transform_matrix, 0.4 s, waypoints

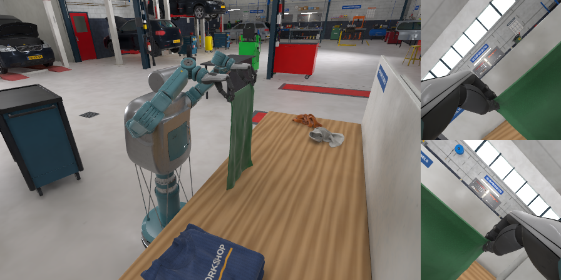R 534 -137 1332, 53 0 -85, 85 0 53, 0, tips 13 38 125, 22 48 125, 4 49 126. L 536 131 1332, 53 0 -85, -85 1 -53, 0, tips 15 -40 125, 22 -52 126, 5 -48 124. Base. Camera 903 -1029 1623, -42 79 -45, 89 46 -3
right matrix: 0.004 0.849 0.528 0.534 1.000 -0.004 0.000 -0.137 0.002 0.528 -0.849 1.332; gripper: 0.000; thumb: 0.013 0.038 0.125; index: 0.022 0.048 0.125; middle: 0.004 0.049 0.126
left matrix: -0.004 -0.850 0.528 0.536 -1.000 0.006 0.001 0.131 -0.004 -0.528 -0.850 1.332; gripper: 0.000; thumb: 0.015 -0.040 0.125; index: 0.022 -0.052 0.126; middle: 0.005 -0.048 0.124
base: 0.000 0.000 0.000

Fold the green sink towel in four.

right matrix: 0.004 0.857 0.515 0.535 1.000 -0.006 0.002 -0.137 0.005 0.515 -0.857 1.331; thumb: 0.020 0.080 0.102; index: 0.017 0.023 0.111; middle: 0.006 0.035 0.118
left matrix: -0.004 -0.850 0.527 0.536 -1.000 0.006 0.001 0.132 -0.004 -0.527 -0.850 1.330; gripper: 0.001; thumb: 0.021 -0.079 0.103; index: 0.018 -0.023 0.111; middle: 0.005 -0.039 0.118
base: -0.002 -0.026 0.001
